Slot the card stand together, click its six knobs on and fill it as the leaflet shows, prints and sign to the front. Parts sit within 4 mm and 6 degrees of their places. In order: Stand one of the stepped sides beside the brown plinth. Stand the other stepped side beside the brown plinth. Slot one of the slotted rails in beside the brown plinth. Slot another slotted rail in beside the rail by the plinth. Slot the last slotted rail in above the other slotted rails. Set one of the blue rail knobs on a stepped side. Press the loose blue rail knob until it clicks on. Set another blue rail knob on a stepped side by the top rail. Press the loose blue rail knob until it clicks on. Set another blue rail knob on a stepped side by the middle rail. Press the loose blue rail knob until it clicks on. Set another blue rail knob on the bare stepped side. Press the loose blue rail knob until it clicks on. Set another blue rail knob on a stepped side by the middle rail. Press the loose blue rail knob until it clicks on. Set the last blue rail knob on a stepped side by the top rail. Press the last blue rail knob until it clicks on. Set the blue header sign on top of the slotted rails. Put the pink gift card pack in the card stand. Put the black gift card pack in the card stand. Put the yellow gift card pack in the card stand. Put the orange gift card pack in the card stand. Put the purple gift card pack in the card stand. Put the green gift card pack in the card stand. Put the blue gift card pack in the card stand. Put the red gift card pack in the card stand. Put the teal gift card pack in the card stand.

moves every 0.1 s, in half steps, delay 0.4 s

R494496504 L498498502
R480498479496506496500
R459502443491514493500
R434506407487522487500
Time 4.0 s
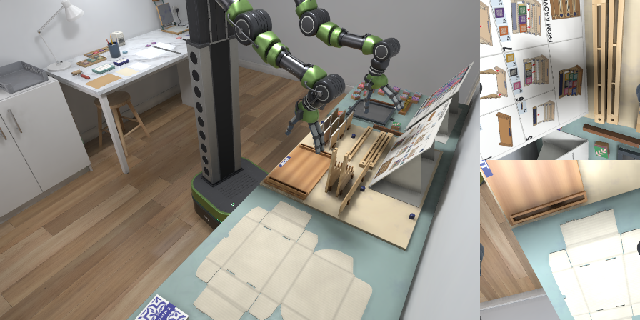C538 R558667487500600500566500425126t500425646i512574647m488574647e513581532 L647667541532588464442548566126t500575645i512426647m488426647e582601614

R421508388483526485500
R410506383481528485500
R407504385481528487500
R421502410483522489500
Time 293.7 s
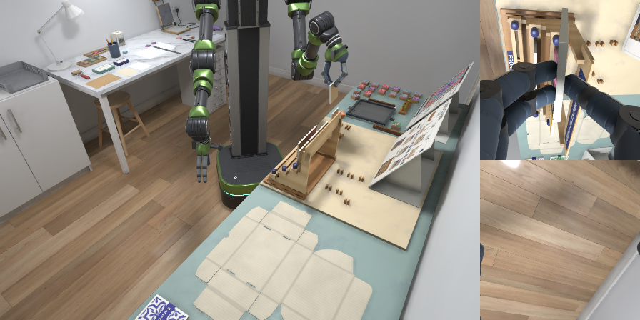C538 R462721511500598481494481402126t500425646i512574647m488574647e462631585 L595645553501597476581485443002t500510645i512491646m488491647e576660631

L392492400485502487500
L392492400487502489500
L392496402487502489500
L399516410487502489500
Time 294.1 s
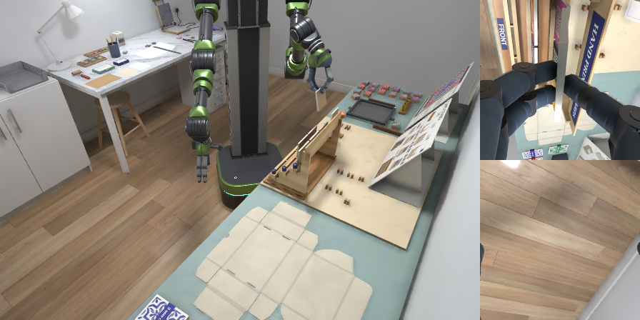C538 R462721511500598481494481402126t500425646i512574647m488574647e462631585 L577644537508595470579475444002t500510645i512491646m488491647e566656625

L409544419487502489500
L429582435
L450612454492500495500
L468634472
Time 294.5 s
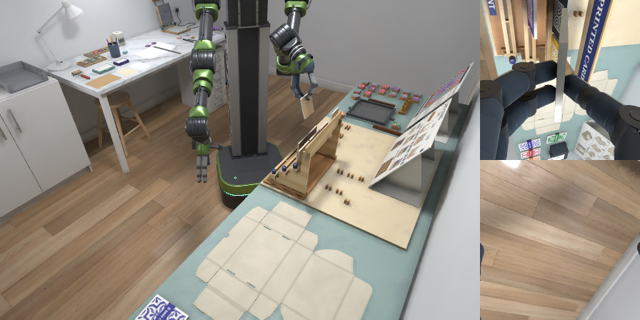C538 R462721511500598481494481402126t500425646i512574647m488574647e462631585 L561643521514592463577467445002t500510645i512491646m488491647e556648619

L481642483496500498500
L489638493
L496626496
L500606500
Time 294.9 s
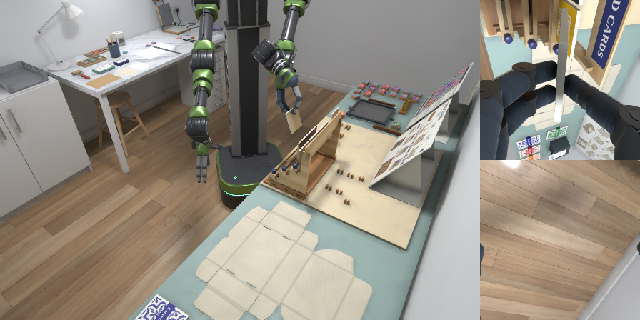C538 R462721511500598481494481402126t500425646i512574647m488574647e462631585 L548652509519589459575460447002t500510645i512491646m488491647e550644617

L500582502
L502552504
hold
hold
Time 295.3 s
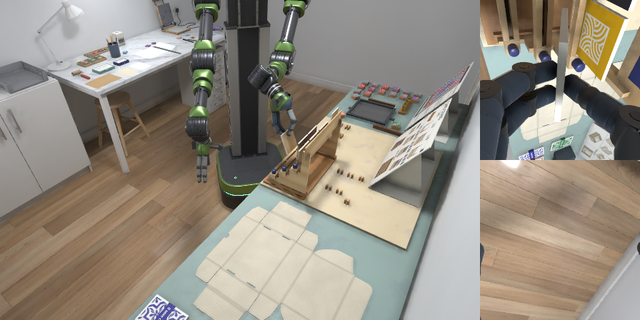C538 R462721511500598481494481402126t500425646i512574647m488574647e462631585 L545674506520588458574458447002t500510645i512491646m488491647e549647620

hold
hold
hold
hold
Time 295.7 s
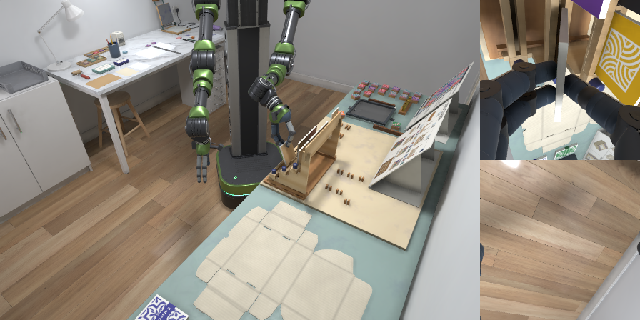C538 R462721511500598481494481402126t500425646i512574647m488574647e462631585 L545685506519588457574458447002t500510645i512491646m488491647e550649621

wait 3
L506496502500504498500
L506496502500506496500
L506502502
L504506502
L502508504
L500508504
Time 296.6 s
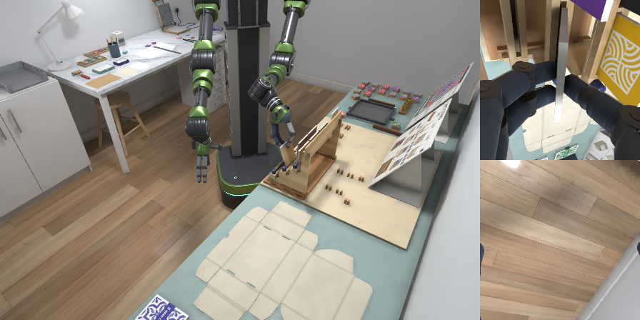C538 R462721511500598481494481402126t500425646i512574647m488574647e462631585 L545685506519588457574458447002t500510645i512491646m488491647e550649621

L499506508
L499504510
L499502512
L503502510502500504500
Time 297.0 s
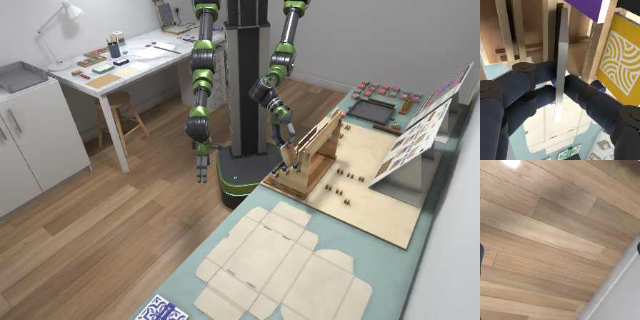C538 R462721511500598481494481402126t500425646i512574647m488574647e462631585 L545686506520588457572457446002t500510645i512491646m488491647e550650622

L510498503509500513500
L520496494516500523500
L525494486520500528500
L529494482520500524500
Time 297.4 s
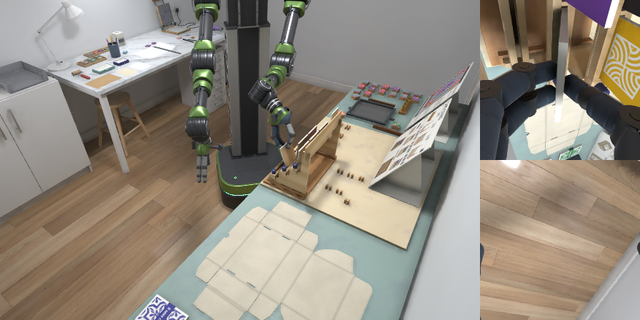C538 R462721511500598481494481402126t500425646i512574647m488574647e462631585 L545687507520588457572457446002t500510645i512491646m488491647e550650623

L526498480515500511500
L522504478508500497500
L517510481501500486500
L513510483497500482500
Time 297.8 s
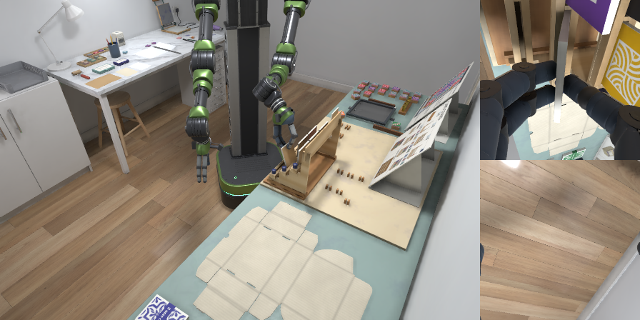C538 R462721511500598481494481402126t500425646i512574647m488574647e462631585 L547687506512592463576467443001t500510645i512491646m488491647e553649620

L507508489497500484500
hold
Li500507498m500505499
L502500502498500498500
